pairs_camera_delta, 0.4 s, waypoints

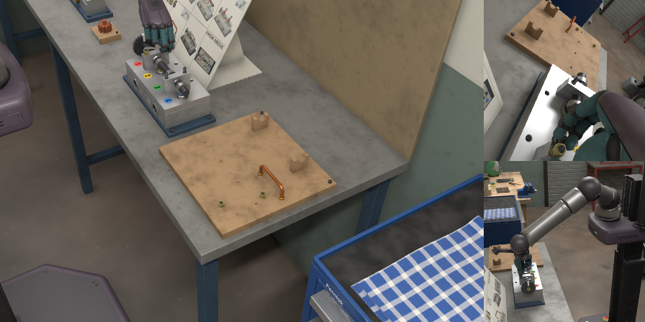R -211 -313 1567, -3 72 69, 42 64 -64, 17, tips 15 29 125, 23 64 125, 5 59 123, -10 40 66, -21 38 59. Base. Camera 971, 3 -73 -69

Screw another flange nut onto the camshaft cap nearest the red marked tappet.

position x=+0 y=-1 z=-1 rotation rx=-0.1 ry=-7.8 rz=-7.9 grip=+3 thumb thumb_x=+0 thumb_y=+0 thumb_z=+0 index index_x=+0 index_y=+0 index_z=+0 middle middle_x=+1 middle_y=+5 middle_z=+2 ring ring_x=+0 ring_y=+0 ring_z=+0 little little_x=+1 little_y=+0 little_z=-1 | base forward=+0 left=+0 turn_left=+0.0
